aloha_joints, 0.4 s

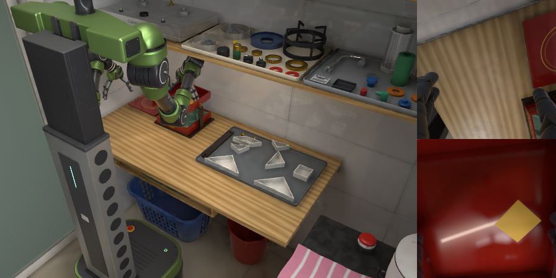R joints -19 28 87 40 -95 121, 588 41 168, 0 6 -100, -1 -100 -6, 126, tips 0 -94 135, 12 89 138, -12 89 138. L joints 31 -5 134 32 -101 140, 402 345 177, 0 0 -100, 91 -41 0, 126, tips 0 75 145, 12 -74 147, -12 -74 147. Torso joints 648. Base. Camera -796 -1097 1183, 66 47 -59, 57 -82 -1
[0.536, -0.082, 2.340, 0.563, -1.769, 2.439, 1.00, 0.000, 0.075, 0.145, 0.012, -0.074, 0.147, -0.012, -0.074, 0.147, -0.340, 0.486, 1.527, 0.702, -1.666, 2.119, 1.00, 0.000, -0.094, 0.135, 0.012, 0.089, 0.138, -0.012, 0.089, 0.138, 0.648, 0.000, 0.000, 0.000]

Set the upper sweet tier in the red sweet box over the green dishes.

[0.536, -0.082, 2.340, 0.563, -1.769, 2.439, 1.00, 0.000, 0.075, 0.145, 0.012, -0.074, 0.147, -0.012, -0.074, 0.147, -0.333, 0.476, 1.521, 0.703, -1.657, 2.105, 1.00, 0.000, -0.109, 0.120, 0.012, 0.106, 0.126, -0.012, 0.105, 0.126, 0.648, 0.000, 0.000, 0.000]
